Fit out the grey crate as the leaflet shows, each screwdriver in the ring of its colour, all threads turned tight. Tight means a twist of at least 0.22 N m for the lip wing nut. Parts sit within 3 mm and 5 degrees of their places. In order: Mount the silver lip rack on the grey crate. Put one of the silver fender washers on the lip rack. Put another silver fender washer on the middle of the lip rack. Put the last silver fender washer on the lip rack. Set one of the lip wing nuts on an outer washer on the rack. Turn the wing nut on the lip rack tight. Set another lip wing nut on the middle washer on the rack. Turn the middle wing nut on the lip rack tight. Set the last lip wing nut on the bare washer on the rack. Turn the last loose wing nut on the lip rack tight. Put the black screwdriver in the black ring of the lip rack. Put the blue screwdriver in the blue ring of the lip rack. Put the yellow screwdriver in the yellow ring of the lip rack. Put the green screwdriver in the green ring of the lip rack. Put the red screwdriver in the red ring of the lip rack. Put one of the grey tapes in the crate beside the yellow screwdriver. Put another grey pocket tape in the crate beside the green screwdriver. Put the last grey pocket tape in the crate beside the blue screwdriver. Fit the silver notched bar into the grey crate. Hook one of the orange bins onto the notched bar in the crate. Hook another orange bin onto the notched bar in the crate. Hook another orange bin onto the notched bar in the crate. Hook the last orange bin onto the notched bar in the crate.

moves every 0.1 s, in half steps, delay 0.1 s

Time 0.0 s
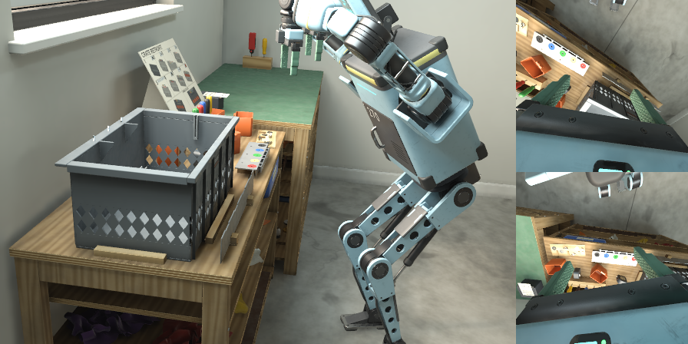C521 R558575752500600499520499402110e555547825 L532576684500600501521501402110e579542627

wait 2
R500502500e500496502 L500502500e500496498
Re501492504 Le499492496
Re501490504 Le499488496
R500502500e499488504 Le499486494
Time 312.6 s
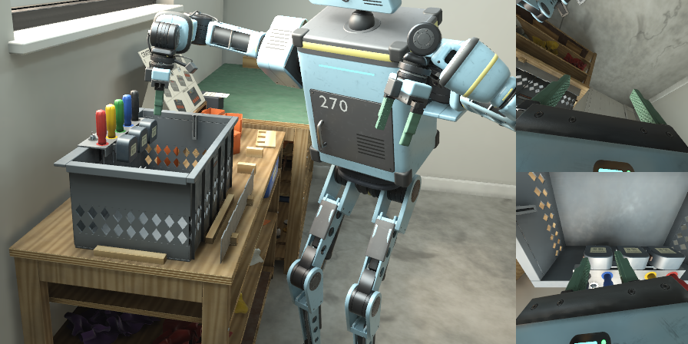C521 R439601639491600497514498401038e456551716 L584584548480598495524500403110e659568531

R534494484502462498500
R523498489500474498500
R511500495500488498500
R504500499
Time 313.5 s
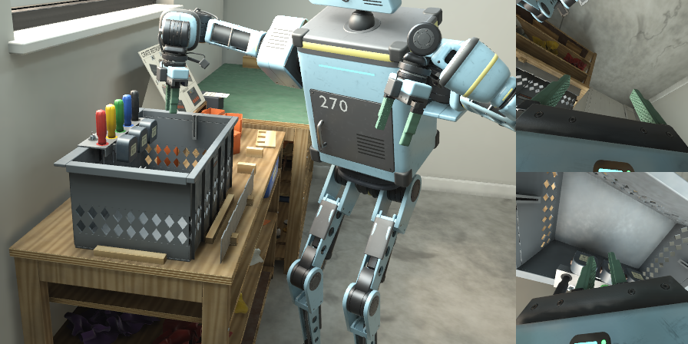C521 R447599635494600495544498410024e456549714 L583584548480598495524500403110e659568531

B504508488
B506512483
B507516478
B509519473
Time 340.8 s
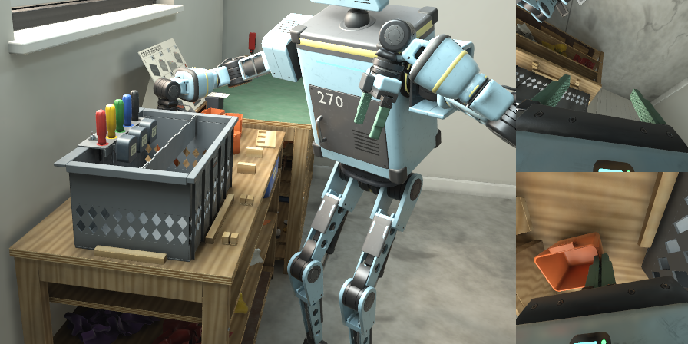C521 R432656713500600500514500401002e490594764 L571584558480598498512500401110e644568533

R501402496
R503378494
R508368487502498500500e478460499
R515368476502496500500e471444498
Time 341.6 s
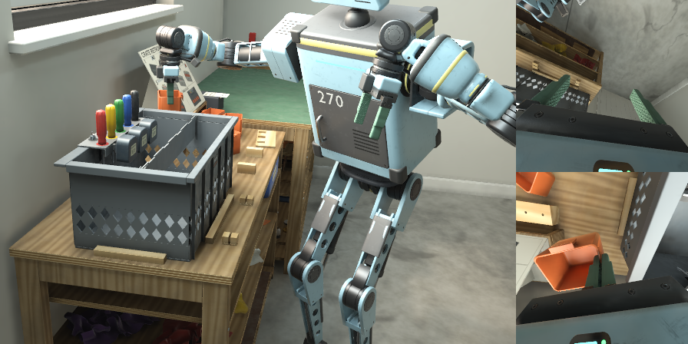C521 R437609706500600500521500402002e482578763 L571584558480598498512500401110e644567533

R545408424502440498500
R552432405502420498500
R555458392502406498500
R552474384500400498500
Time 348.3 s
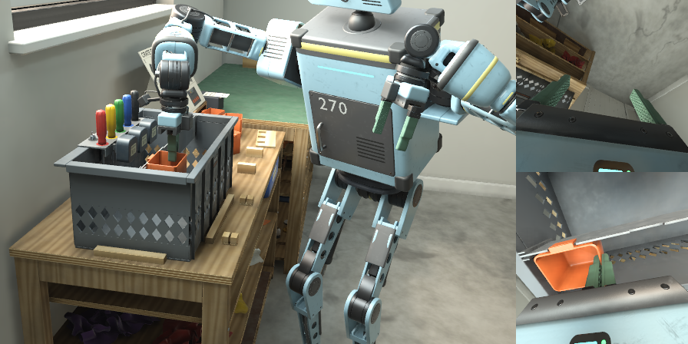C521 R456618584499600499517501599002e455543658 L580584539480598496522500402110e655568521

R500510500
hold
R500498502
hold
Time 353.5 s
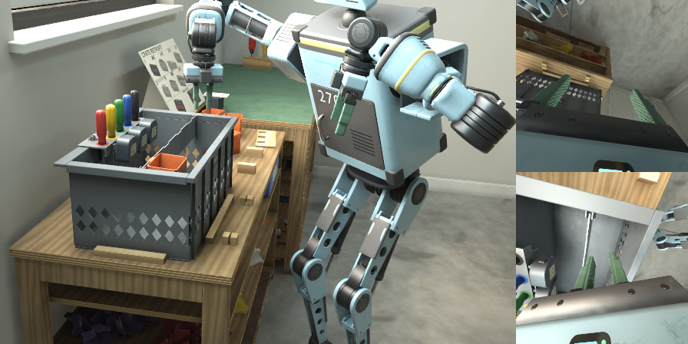C521 R467603664499600501598501521026e472535741 L555584562480598501497500400110e623568525

R503510586500566502500
R504514596500582502500
R505516598500590502500e545576599
R505526598500594500500e550600594
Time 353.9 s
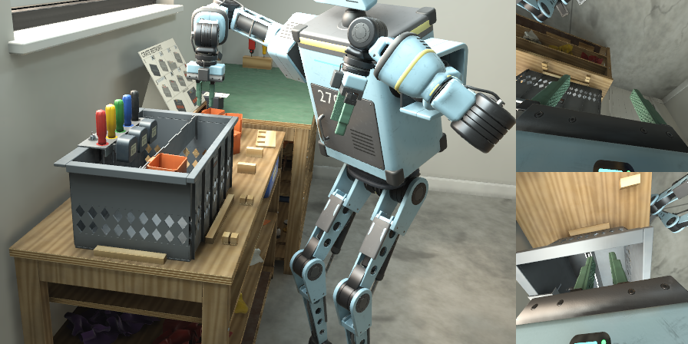C521 R468606683499600501595501470026e481547761 L555584562479598501496500400110e623568525

R505538598500594500500
R505552600500594502500
R505562598500594502500
R505566598500594502500
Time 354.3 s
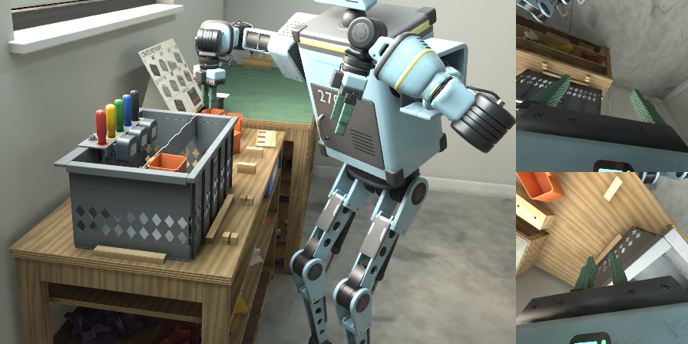C521 R469615705500600500554500416026e497573778 L555584562479598501496500400110e623568525

R505568600502596502500
R505568600502596502500e611584530
R505568598502592502500e607544529
R503566598500588502500e597526520
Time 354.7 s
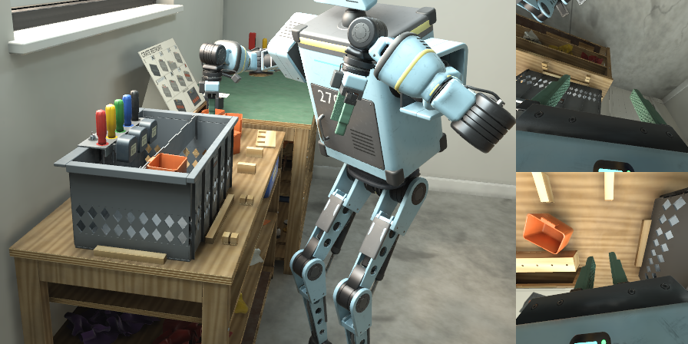C521 R470630726500600500485500401026e520591785 L555584562479598501496500400110e623568525

R502562595502580502500e588530511
R503556582502562502500e571528503
R502548566500544502500
R502542544500526500500
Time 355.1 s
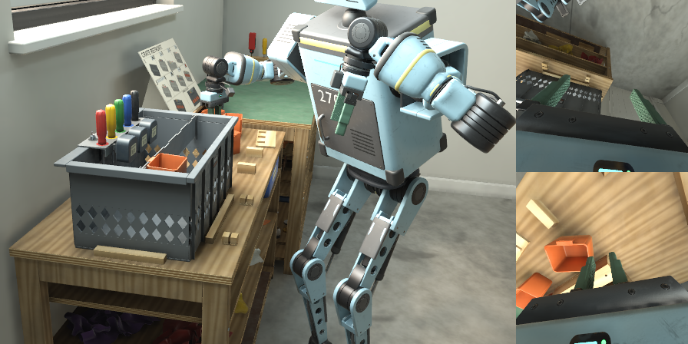C521 R471643745500600500437500422026e537597786 L555584562480598501496500400110e623568525

R501532522500510500500
R499518508
R500506502
R500500500502500500500
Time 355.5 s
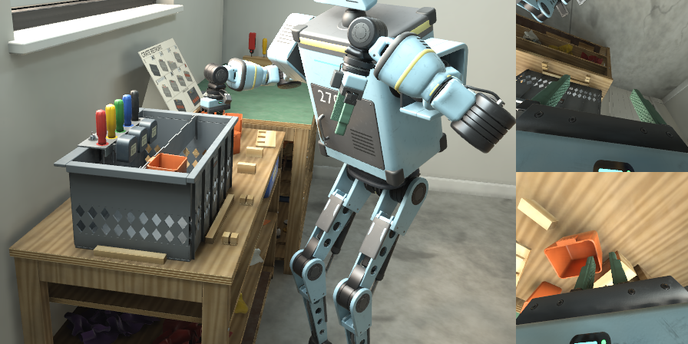C521 R471648749500600500431500428026e539598786 L555584562480598501497500400110e623568525

hold
R500500500500500500500
R500504500
R503522506
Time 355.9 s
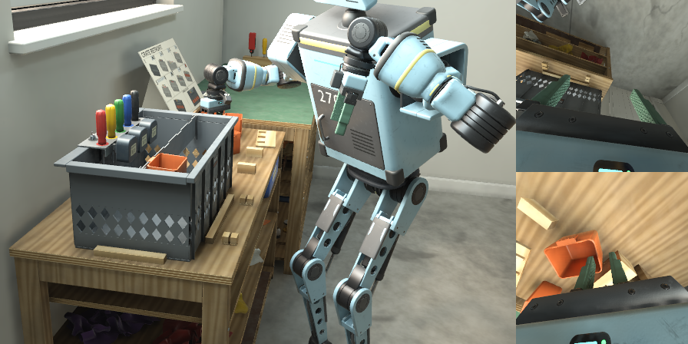C521 R471648749500600500431500428026e539598786 L555584562480598501496500400110e623568525

R505540511498502500500
R505546511
R502538504
R500522500
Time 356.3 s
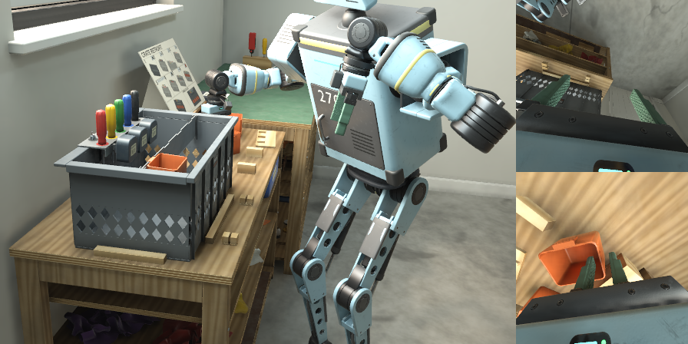C521 R472656751500600499430500429026e541600785 L555584562480598501496500400110e623568525

hold
hold
R502500502500500500474
hold
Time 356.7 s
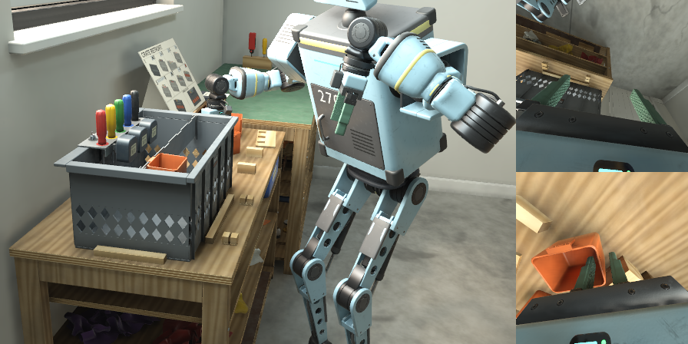C521 R472658751500600499430500429026e542601785 L555584562480598501496500400110e623568525

R500500500
hold
hold
hold
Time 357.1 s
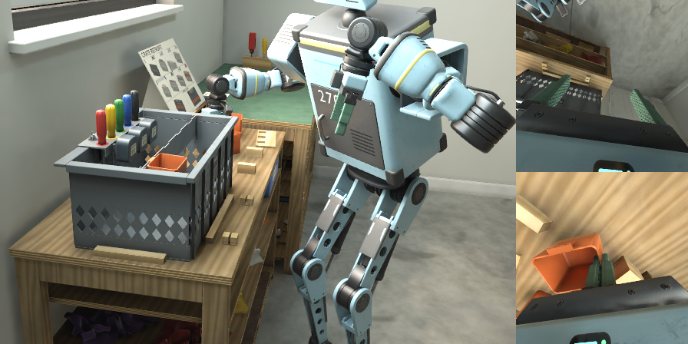C521 R472658751500600499430500429002e542601785 L555584562480598501496500400110e623568525

R497472490500498500500
R493442479500492500500
R487416459502474500500
R478404440502456500500
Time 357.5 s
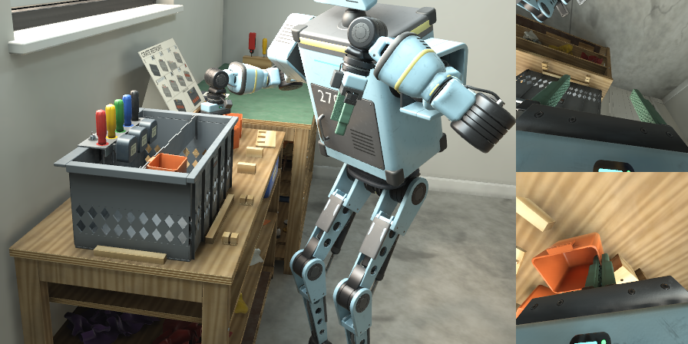C521 R471648747500600500436500423002e537598786 L555584562480598501496500400110e623568525

R470406425500434500500
R470420421500420498500e401444497
R470438427500422498500
R474458439500436498500
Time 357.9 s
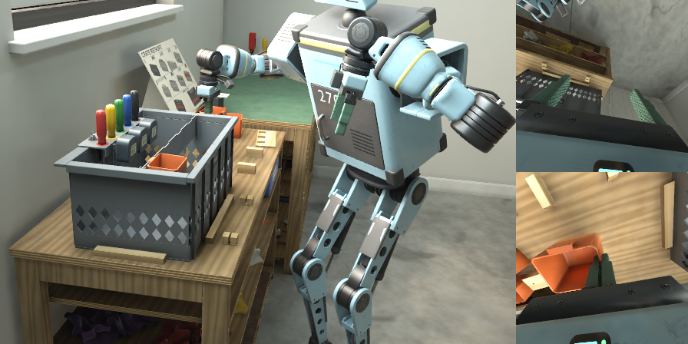C521 R465630731500600500485500401002e517587785 L555584562480598501497500400110e623568526

R480472456500456498500
R488482471500472500500
R494492485500486500500
hold
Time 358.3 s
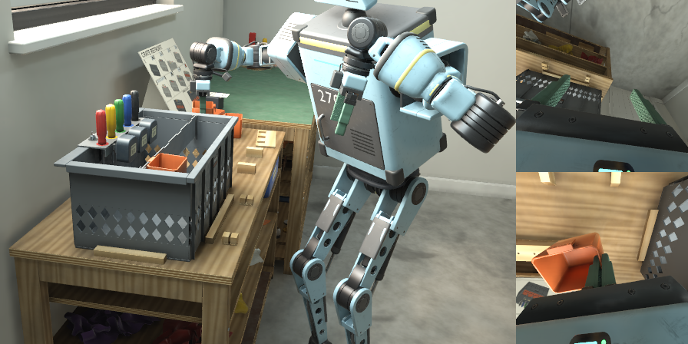C521 R462626723500600500509500400002e508582783 L555584562480598501496500400110e623568525

hold
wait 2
B499500501
B493501510
B483502527
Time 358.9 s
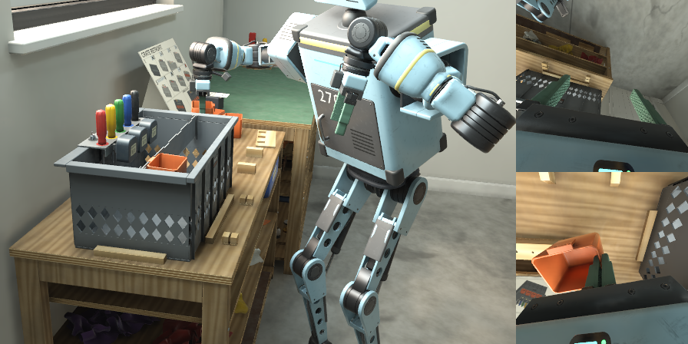C521 R461626723500600500510500400002e508582783 L555584562480598501497500400110e625568526

R504496501 B471502544
R506496503500500502500 B462502556
B459503561
B461503558
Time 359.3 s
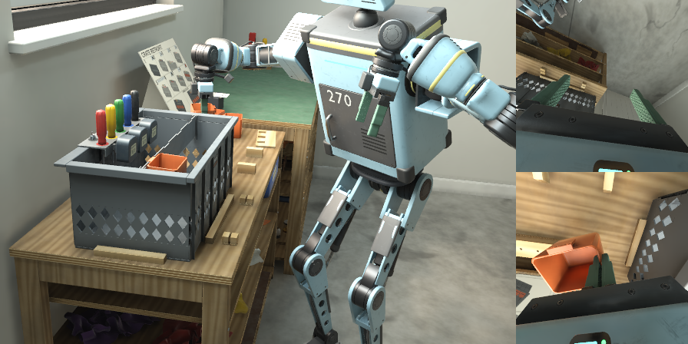C521 R466626712500600500523500403002e503582776 L581584565480598498511500401110e659568541

R498500498 B468502548
B479501532
B491501514
hold
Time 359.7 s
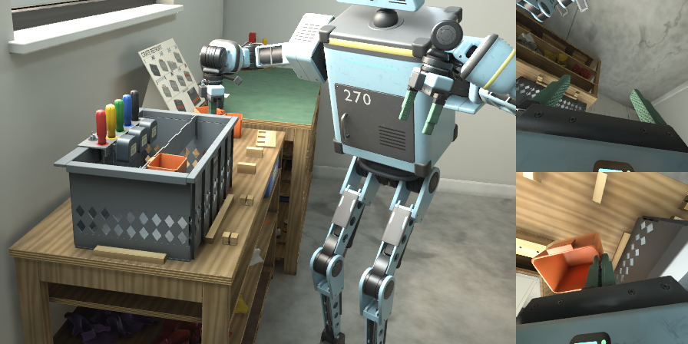C521 R472625703500600500535500406002e501582772 L605584572480598495523500403110e680568554

hold
hold
hold
hold
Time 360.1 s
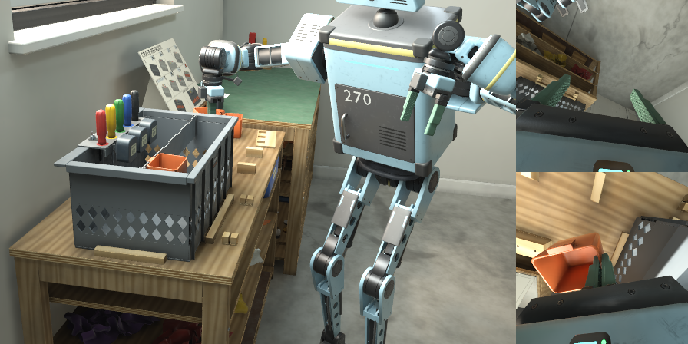C521 R471626702500600500535500406002e501582772 L604584571480598496523500403110e680568554

hold
hold
R503472494
R506440487
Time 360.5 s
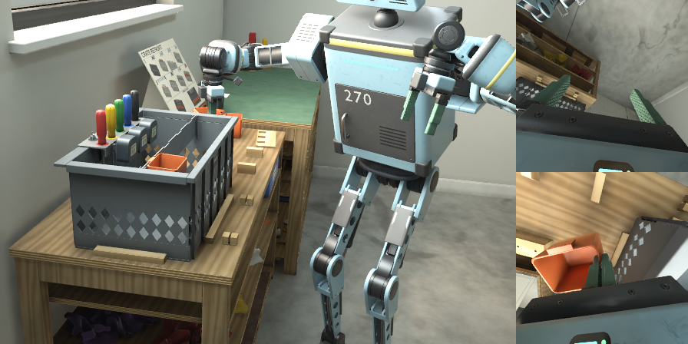C521 R472625702500600500535500406002e501582772 L604584571480598496523500403110e680568554

R511410476500496500500
R512390470500492500500
R516380464502482500500
R520386453502468500500
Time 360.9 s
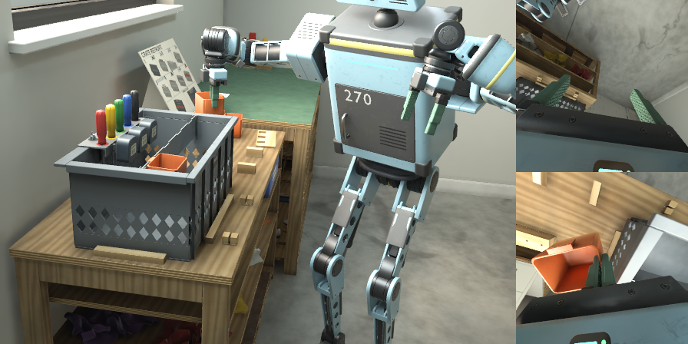C521 R474605697500600500539500408002e492573765 L604584572480598496523500403110e680568554

R527412430500444500500
R530444407500422498500
R529472397502410498500
R524488392500404498500e467416416
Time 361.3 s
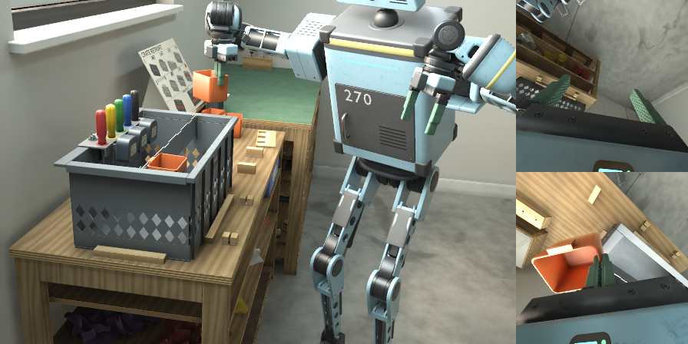C521 R480588681500600500576501435002e483552752 L604584572480598496523500403110e680568554

R516498391500402498500e472430409
R506502392500402498500
R496502394498402498500
R488504395498402498500
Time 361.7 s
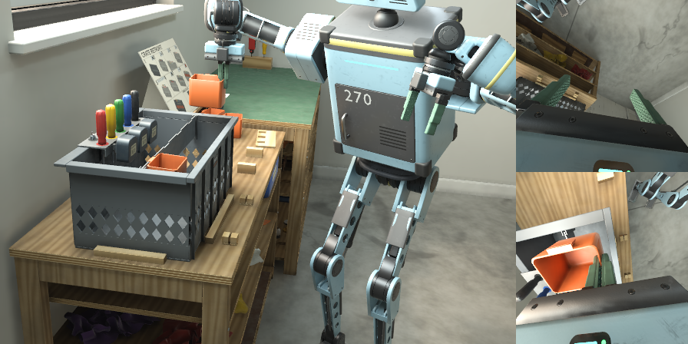C521 R483586658500600501600500503002e478538731 L604584572480598496523500403110e680568554

R481502398498402500500
R473504397498400500500e494490404
R463508398500402498500e495504402
R453518399500404498500
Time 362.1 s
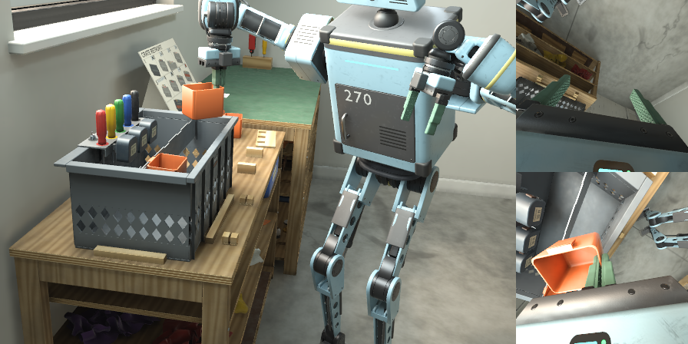C521 R479587636500600500573500569002e477534709 L604584572480598496523500403110e680567554

R445540404498416500500
R441566415498430500500
R446582440498454500500
R453586466498476502500
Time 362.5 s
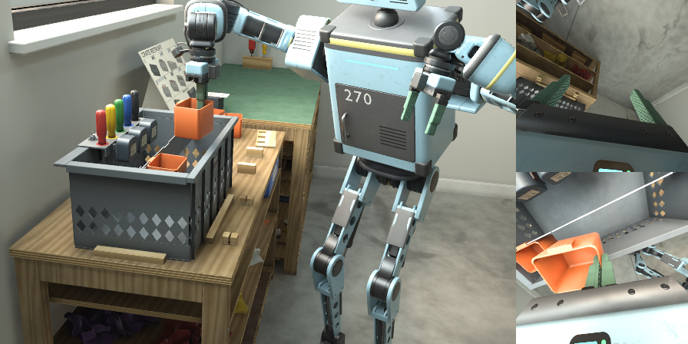C521 R468596616502600500524500597002e478540691 L604584571480598496523500403110e680567554

R468572486498490502500
R484550498
R492526501
hold
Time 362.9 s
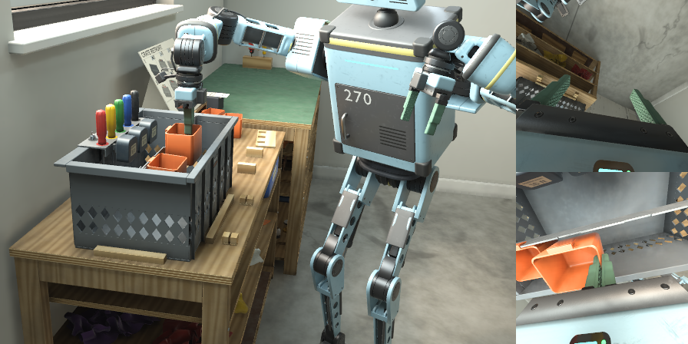C521 R462609613501600499517501599002e477545688 L604584572480598496523500403110e680567554

hold
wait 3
R498500502
hold
hold
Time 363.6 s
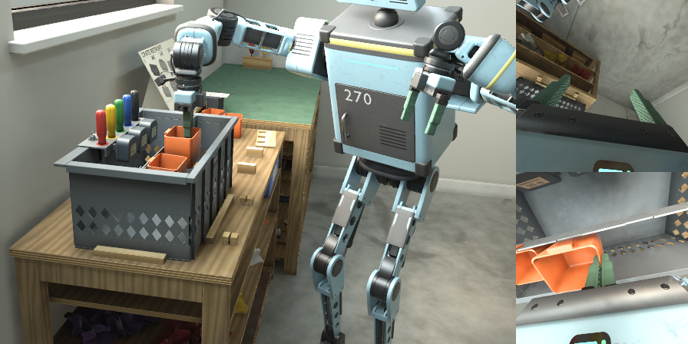C521 R462610614501600499517501599002e477545688 L604584571480598496523500403110e680567554

hold
R500502500
R496504501
R494508501498500502500
R494510501
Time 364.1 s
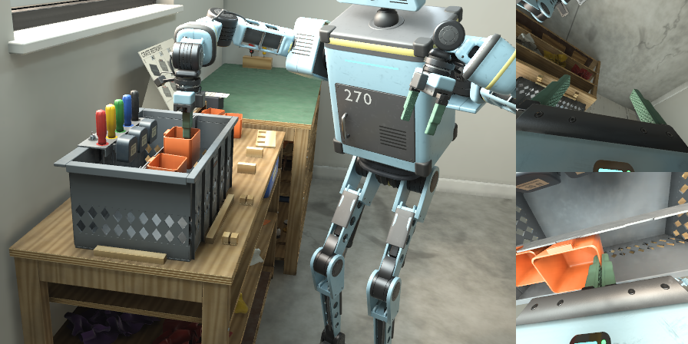C521 R461611614500600499517501599002e477546688 L604584571480598496523500403110e680567554

R496510501
R496510501
R498510500
R500512500
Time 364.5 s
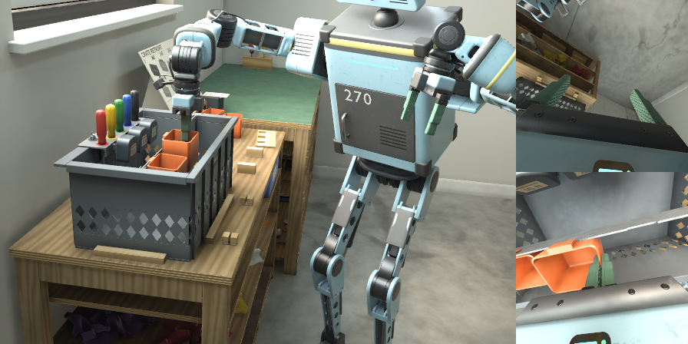C521 R460613614500600499517501599002e477547688 L604584571480598496523500403110e680567554

R500510500
R500510500
R500510500
R500512500
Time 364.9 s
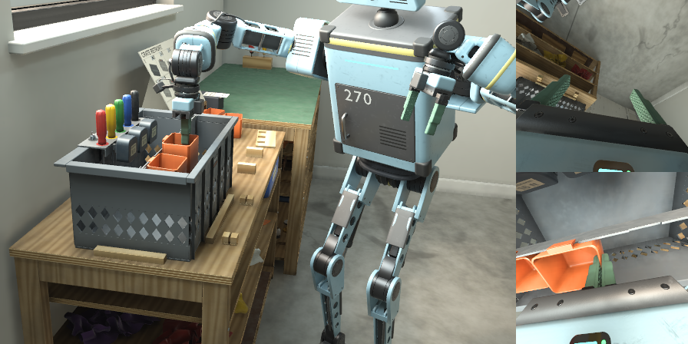C521 R460616614500600499517501599002e477548688 L604584572480598496523500403110e680567554

R500512500
R500510500e497514504
R500510500e498510500
R500512500e500504500
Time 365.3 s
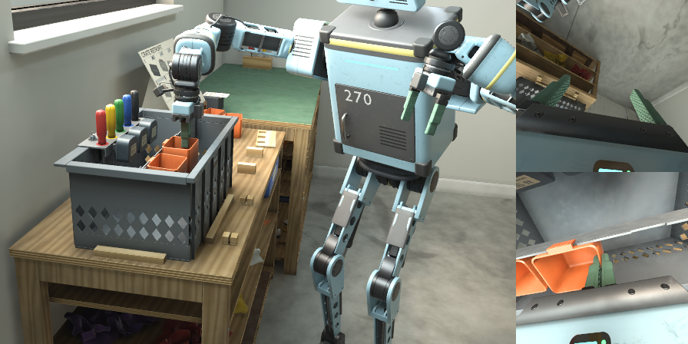C521 R460619614500600499517501599002e476550688 L604584572480598496523500403110e680568554

R500508498e500504500
R502514500
R500506500
R500500500
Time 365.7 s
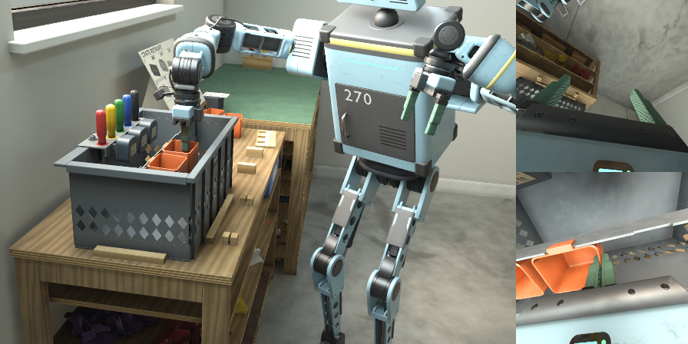C521 R460620613499600498517502599002e476551688 L604584572480598496523500403110e680567554

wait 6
R500500502
hold
R500500502
hold
hold
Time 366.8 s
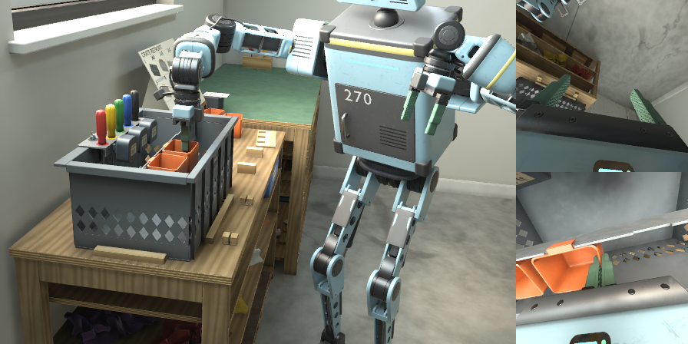C521 R460620614499600499517502599002e476551688 L604584572480598496523500403110e680567554

R500500500500500500511
hold
hold
hold
R500496500
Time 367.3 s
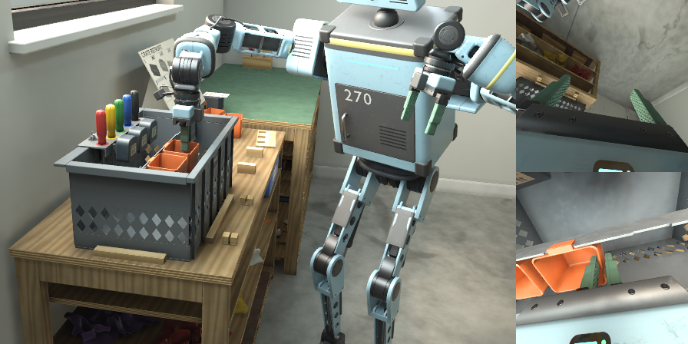C521 R460620614499600499517502599013e476551688 L604584572480598496523500403110e680567554

R498474502
R497452506
R494442531500506500500
R490446564500516500512
